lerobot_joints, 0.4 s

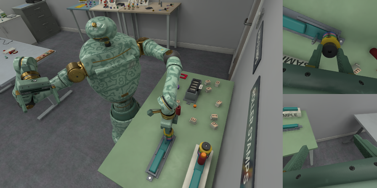R joints 12 76 61 138 -132 118 -33, 377 -403 385, 87 3 -49, 25 -88 40, 110. L joints 111 6 -109 55 -102 98 -123, 617 63 110, 1 1 -100, -65 76 0, 35. Torso joints 270. Base. Camera 962 -195 805, -66 27 -70, 48 87 -12
{"right_j1.pos": 12.3, "right_j2.pos": 76.4, "right_j3.pos": 61.4, "right_j4.pos": 137.6, "right_j5.pos": -131.8, "right_j6.pos": 118.0, "right_j7.pos": -32.5, "right_grip.pos": 100, "left_j1.pos": 110.6, "left_j2.pos": 6.2, "left_j3.pos": -108.6, "left_j4.pos": 55.3, "left_j5.pos": -102.5, "left_j6.pos": 98.1, "left_j7.pos": -123.3, "left_grip.pos": 31, "t1.pos": 270.3, "forward.pos": 0.0, "left.pos": 0.0, "turn_left.pos": 0.0}

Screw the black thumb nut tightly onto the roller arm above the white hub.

{"right_j1.pos": 12.4, "right_j2.pos": 76.4, "right_j3.pos": 61.4, "right_j4.pos": 137.6, "right_j5.pos": -131.7, "right_j6.pos": 118.0, "right_j7.pos": -32.4, "right_grip.pos": 100, "left_j1.pos": 111.5, "left_j2.pos": 6.9, "left_j3.pos": -110.3, "left_j4.pos": 56.9, "left_j5.pos": -100.5, "left_j6.pos": 95.5, "left_j7.pos": -165.2, "left_grip.pos": 45, "t1.pos": 270.2, "forward.pos": 0.0, "left.pos": 0.1, "turn_left.pos": 0.0}
